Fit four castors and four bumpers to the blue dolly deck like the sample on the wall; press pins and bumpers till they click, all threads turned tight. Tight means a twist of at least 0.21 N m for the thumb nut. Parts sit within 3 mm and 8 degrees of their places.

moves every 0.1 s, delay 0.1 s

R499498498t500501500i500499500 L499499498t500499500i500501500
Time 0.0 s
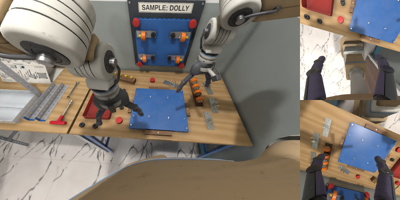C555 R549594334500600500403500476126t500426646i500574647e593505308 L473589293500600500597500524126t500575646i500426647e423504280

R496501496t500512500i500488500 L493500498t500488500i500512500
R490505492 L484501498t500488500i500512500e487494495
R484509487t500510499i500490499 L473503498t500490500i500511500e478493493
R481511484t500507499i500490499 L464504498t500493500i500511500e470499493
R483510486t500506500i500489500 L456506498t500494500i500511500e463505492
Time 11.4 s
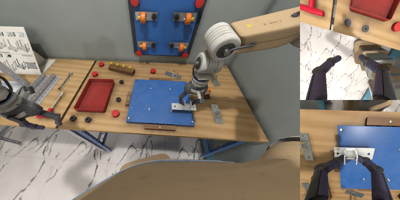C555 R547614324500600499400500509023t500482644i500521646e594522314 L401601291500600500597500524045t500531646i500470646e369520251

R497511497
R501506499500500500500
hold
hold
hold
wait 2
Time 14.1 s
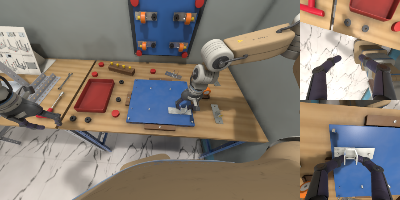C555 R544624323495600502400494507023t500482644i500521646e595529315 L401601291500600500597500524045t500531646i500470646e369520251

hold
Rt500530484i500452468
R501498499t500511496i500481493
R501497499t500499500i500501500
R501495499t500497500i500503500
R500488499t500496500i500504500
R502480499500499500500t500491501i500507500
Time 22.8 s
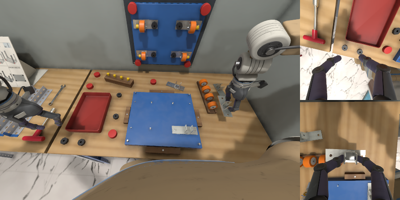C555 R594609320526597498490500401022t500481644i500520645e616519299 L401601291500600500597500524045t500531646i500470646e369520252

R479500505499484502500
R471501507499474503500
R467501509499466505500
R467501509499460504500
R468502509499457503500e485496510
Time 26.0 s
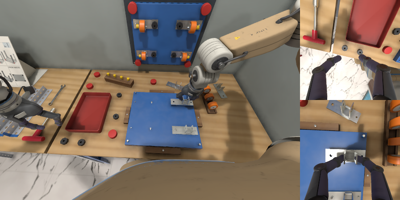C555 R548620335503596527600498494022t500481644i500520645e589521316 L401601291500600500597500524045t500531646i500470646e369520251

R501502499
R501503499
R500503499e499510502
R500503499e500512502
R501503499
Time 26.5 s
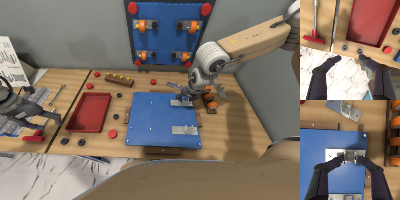C555 R547623336504596527600498494022t500481644i500520645e589524317 L401601291500600500597500524045t500531646i500470646e369521251

R501503499
R501502499
R501501498
hold
hold
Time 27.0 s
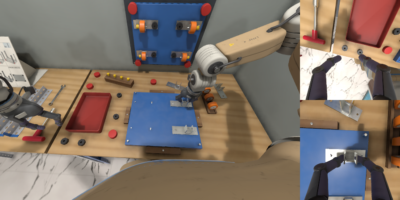C555 R548624335503596527600498494022t500481644i500520645e589526317 L401601291500600500597500524045t500531646i500470646e369521251

Rt500532482i500455472
R501498499t500512496i500482494
Rt500499500i500501500
R501495499t500497500i500503500
R500487499t500496500i500504500
R502480500500502500500t500492500i500507500
R514479506500507501500t500491500i500508500
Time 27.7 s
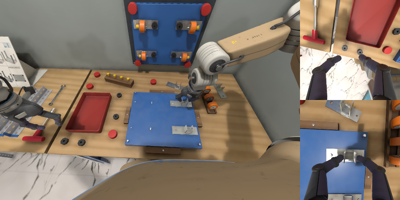C555 R548621335503596527600498494033t500475645i500525646e589525317 L401601291500600500597500524045t500531646i500470646e369521251

R528485513499514501500t500495501i500505501
R540492520497523502500
R548497524497530502500
R551499525497535502500
R549500524498537501500
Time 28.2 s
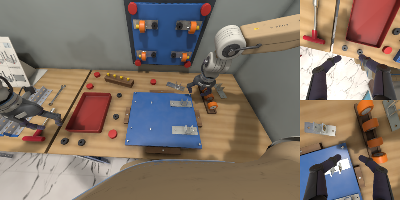C555 R566616345510597520590500457045t500469646i500531647e601523311 L401601291500600500597500524045t500531646i500470646e369521251

R545500522499536500500e502502499
R540500520500533499500
R537499519501531499500
R535500517501528498500
R532500516501523498500
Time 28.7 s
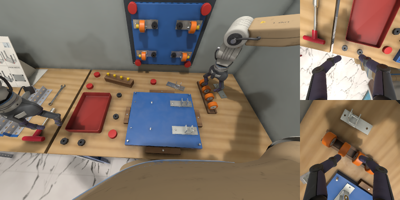C555 R589617356518598509548499412045t500469646i500531647e604525310 L401601291500600500597500524045t500531646i500470646e369520251

R530500515501521497500
R527499513502518497500
R526500512502515498500
R525500511501512498500
R522501510501509498500
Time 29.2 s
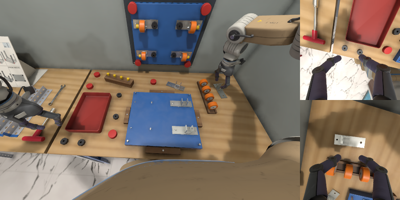C555 R605618364524597503514499401045t500469646i500531647e599528313 L401601291500600500597500524045t500531646i500470646e369520251

R520503509501506499500
R518505508501503499500
R512506505
R507507502
R502505500
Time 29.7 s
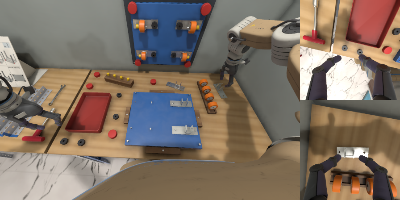C555 R614620368525597501506500400045t500469646i500531647e592534316 L401601291500600500597500524045t500531646i500470646e369520251

R500501498
hold
hold
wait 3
R499498497
hold
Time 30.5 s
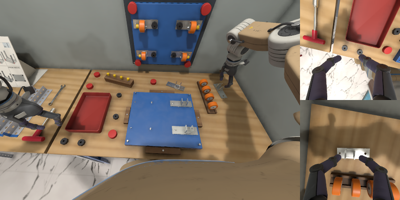C555 R614622369526597502507500400045t500469646i500531647e592536317 L401601291500600500597500524045t500531646i500470646e369520251

hold
hold
R500505497500499500500
R501512497
R502513498500499500500
R501512498
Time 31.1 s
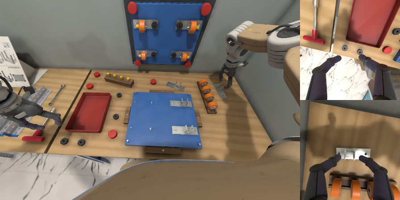C555 R615625369526597502508500400045t500469646i500531647e592537317 L401601291500600500597500524045t500531646i500470646e369520251

R499510498
R499507498
R499503497
hold
hold
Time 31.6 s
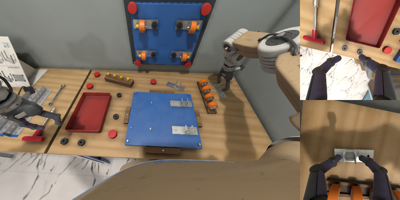C555 R615630369526597502508500400045t500469646i500531647e590541317 L401601291500600500597500524045t500531646i500470646e369520251

hold
Rt500505500i500494500
hold
Rt500505500i500494500
Rt500505500i500494500
Rt500505500i500494500
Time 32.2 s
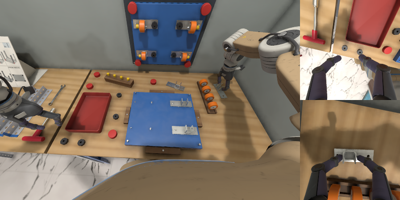C555 R615630369526597502508500400035t500474646i500525647e590541317 L401601291500600500597500524045t500531646i500470646e369520251

Rt500501500i500494500
Rt500507498i500489497
Rt500522490i500468484
Rt500536481i500452468
Rt500540475i500448459
R499494498t500540476i500448460
R500486498501499500500t500537478i500450463
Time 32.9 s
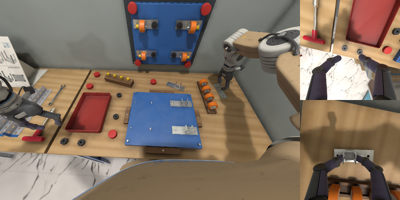C555 R615630369526597502508500400024t500479645i500519646e590541317 L401601291500600500597500524045t500531646i500470646e369520251

R499475498501497501500t500533483i500453469
R497466496500495501500t500527487i500459476
R490462495499493501500t500522492i500466483
R483464493499492501500t500526488i500460477
R475469491499491501500t500531485i500455472
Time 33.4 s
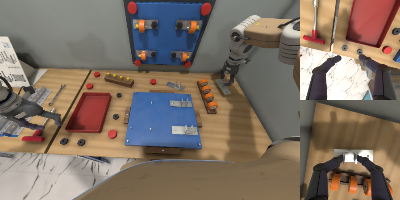C555 R613618368524597504515500401024t500479645i500520646e596531315 L401601291500600500597500524045t500531646i500470646e369520251

R468478489499491501500t500535481i500451466
R461487489499489501500t500538477i500448459
R455493488499487502500t500541474i500445453
R448496486499484502500e490491503
R444498483499482502500
